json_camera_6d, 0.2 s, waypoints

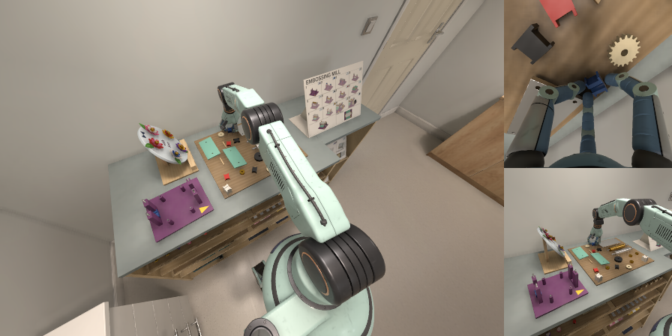R -113 -225 964, -3 42 91, -62 -72 31, 27, tips 0 -13 146, 32 19 147, -12 7 147. Base. Camera 691, 0 -57 -82
{"arm": {"position": [-0.113, -0.225, 0.964], "rotation": [-0.787, 0.551, -0.278, -0.616, -0.723, 0.311], "gripper": 0.027, "thumb": [0.000, -0.013, 0.146], "index": [0.032, 0.019, 0.147], "middle": [-0.012, 0.007, 0.147]}, "base": [0.000, 0.000, 0.000]}

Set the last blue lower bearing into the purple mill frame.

{"arm": {"position": [-0.113, -0.225, 0.964], "rotation": [-0.787, 0.551, -0.278, -0.616, -0.723, 0.311], "gripper": 0.024, "thumb": [0.000, -0.014, 0.146], "index": [0.028, 0.017, 0.148], "middle": [-0.011, 0.007, 0.147]}, "base": [0.000, 0.000, 0.000]}
